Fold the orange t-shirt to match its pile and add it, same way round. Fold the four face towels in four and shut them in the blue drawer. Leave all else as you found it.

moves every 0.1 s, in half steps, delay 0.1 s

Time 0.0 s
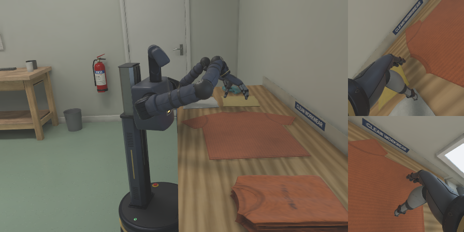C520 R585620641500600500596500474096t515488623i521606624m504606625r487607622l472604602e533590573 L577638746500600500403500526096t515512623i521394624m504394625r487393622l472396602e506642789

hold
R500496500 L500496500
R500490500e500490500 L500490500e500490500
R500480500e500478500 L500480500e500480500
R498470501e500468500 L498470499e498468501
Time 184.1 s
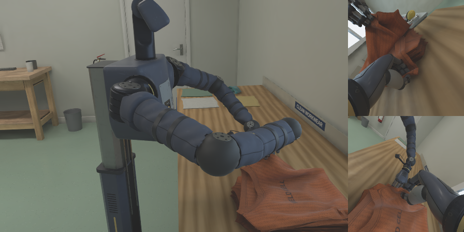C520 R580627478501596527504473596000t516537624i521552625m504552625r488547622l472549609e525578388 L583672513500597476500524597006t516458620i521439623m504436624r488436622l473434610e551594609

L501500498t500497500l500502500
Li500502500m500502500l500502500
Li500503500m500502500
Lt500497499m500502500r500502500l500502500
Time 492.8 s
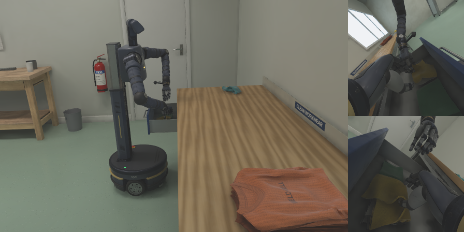C520 R475710820508594533523466591045t515517624i521577625m504577625r487575622l472577609e439639716 L472684855500593463500537593044t515482625i521423626m504424625r487423621l473421609e471597955

R499502496t500507499i500496499m500498499r500497500l500497500e501496498
R499502496t499500500i500499500m500499500r500496500l500496500e501496498
R499502496t500504500i500497500m500497500l500497500e501496498
R499502496t500500501r500499500l500499500e501496498
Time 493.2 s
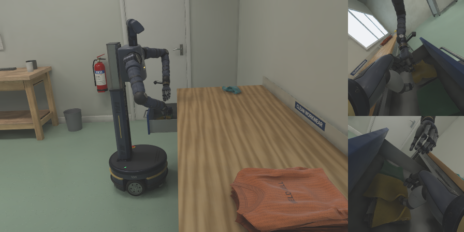C520 R475710819508594533523466591035t515523624i521573625m504574625r487571622l472573609e439638715 L472684855500593463500537593044t515482625i521423626m504424625r487423621l473421609e471597955

R499502496t500501500i500499500m501500500r500499500l500499500e503496497
R499502496t500506499i500497500m500498500r500498500l500498500e503496497
R499500496t500504500i500496500m500495500r500496500l500496500e501496498
R498500494m500495500r500497500e501496498
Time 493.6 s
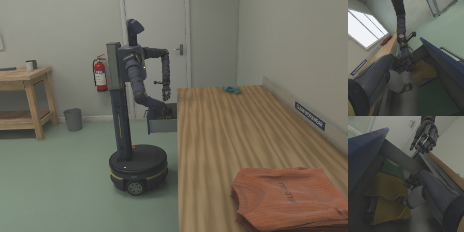C520 R475711818508594533523466591033t515524624i521571625m504573625r487569622l472571610e439637715 L472684855500593463500537593044t515482625i521423626m504424625r487423621l473421609e471597955

R499502496t500502501i500496500m500495500r500496500l500496500e501496498
R499502496t500503500i500496500m500495500e501496498
R499502496t500504500i500496500m500495500r500496500l500496500e503496497
R499502496t500504500i500496500m500495500e503496497
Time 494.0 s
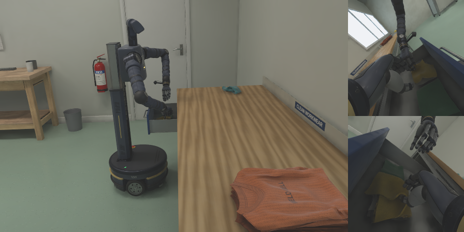C520 R474711817508594533523466591023t515528624i521566625m504566625r487564622l472566610e440637714 L472684855500593463500537593044t515482625i521423626m504424625r487423621l473421609e471597955

R499500496t500503500i500499500m500499500r500496500l500496500e501496498
R498500494t500507498i500497499m500498499r500496500l500496500e501496498
R498502494t500504500i500496500m500495500e503496497
R499502496t500503500m500495500e503496497
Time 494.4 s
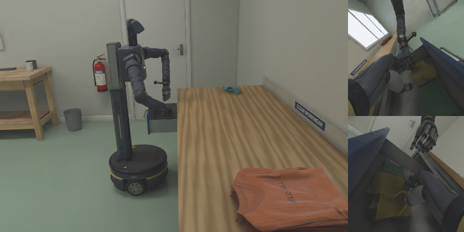C520 R474711816508594533523466591014t515533624i521563625m504562625r487560622l472562610e440636714 L472684855500593463500537593044t515482625i521423626m504424625r487423621l473421609e471597955

R499502496r500499500e501496498
R499500498t500501500m500499500r500496500l500496500e500498500
Rt500507498i500497499m500499499
Rt501512496i500494498m500497499r500496500l501496500
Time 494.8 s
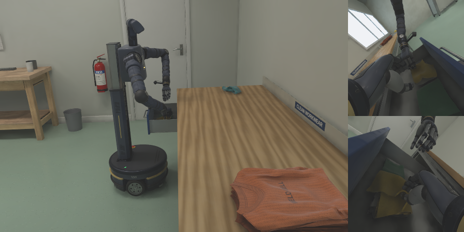C520 R474712815508594533523466591007t515536624i521559625m504557625r487557622l472560610e441635713 L472684855500593463500537593044t515482625i521423626m504424625r487423621l473421609e471597955

Rt501513496i500494498
Rt501509497
R499500498i500495498m500498499r500499500l500499500
Rt501509497i500494498r500499500
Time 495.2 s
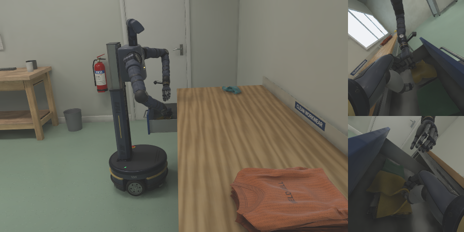C520 R474712815508594533523466591000t516542623i521557625m504555624r487554622l473556610e441635713 L472684855500593463500537593044t515482625i521423626m504424625r487423621l473421609e471597955

Rl500499500
hold
Rr500499500
Rm500498499
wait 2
R502500499499498498500
R505500496497496497500
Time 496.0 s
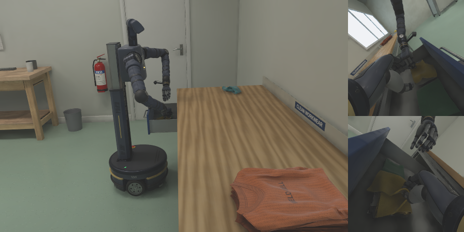C520 R474712815508594533523466591000t516543623i521557625m504555624r487552622l473555610e441635713 L472684855500593463500537593044t515482625i521423626m504424625r487423621l473421609e471597955

R510500493496492493500
R514500490497490490500
R516500489497488489500
R517498488494486487500l500499500
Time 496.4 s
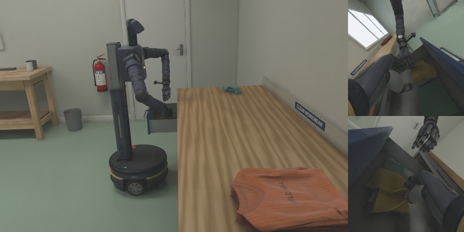C520 R476712813510594532516467593000t516543623i521557625m504555624r487552622l473555610e442634713 L472684855500593463500537593044t515482625i521423626m504424625r487423621l473421609e471597955

R518500490494484487500
R516502491496484487500
R515504493496486487500
R515506493496486487500
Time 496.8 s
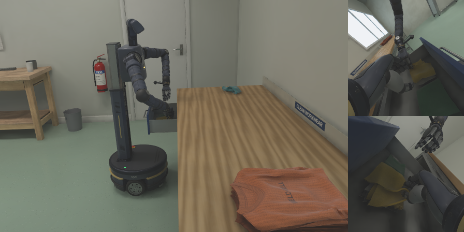C520 R480712811516594530502469595000t516543623i521557625m504555624r487552622l473554610e443634713 L472684855500593463500537593044t515482625i521423626m504424625r487423621l473421609e471597955

R517506495497486489500
R513506496499488490500
R509506495500492492500
R505504496498494494500
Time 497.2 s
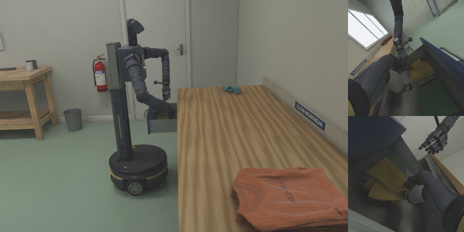C520 R484713810522593530490472595000t516543623i521557625m504555624r487552622l473554610e443635714 L472684855500593463500537593044t515482625i521423626m504424625r487423621l473421609e471597955

R502502499
hold
hold
hold
